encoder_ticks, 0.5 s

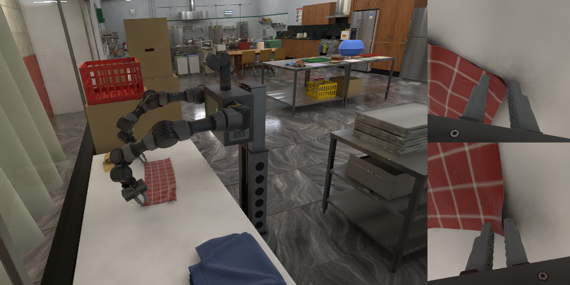R joints 94 12 -131 59 -67 46 45, 554 -220 825, -41 13 -90, 91 3 -41, 14. L joints 92 10 -137 47 -69 52 39, 585 256 825, -37 -12 -92, 93 3 -37, 24. Torso joints 703. Base. Camera 553 1417 1604, -26 -88 -40, -95 30 -5
3114,2189,553,2719,1282,2577,2563,14,3100,2164,486,2584,1263,2634,2493,24,703,0,0,2048

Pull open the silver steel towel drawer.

3123,2182,543,2706,1274,2594,2553,26,3108,2153,468,2569,1259,2658,2485,24,703,0,0,2048
